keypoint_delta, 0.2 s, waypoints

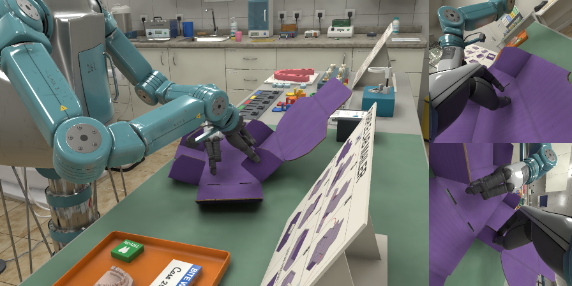R 82 385 944, 58 81 -3, 5 0 100, 0, tips 15 39 124, 17 51 125, 7 43 64. L -23 436 996, 2 94 -34, -5 34 94, 8, tips 17 -31 124, 15 -64 125, 6 -44 74. Base. Camera 1300, -2 34 94, 100 5 0

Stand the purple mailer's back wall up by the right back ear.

R492500501471517501471517501t504528487i506472485m500501499 L499509501501505512502496489t495512502i500499500m500500500 B500500500
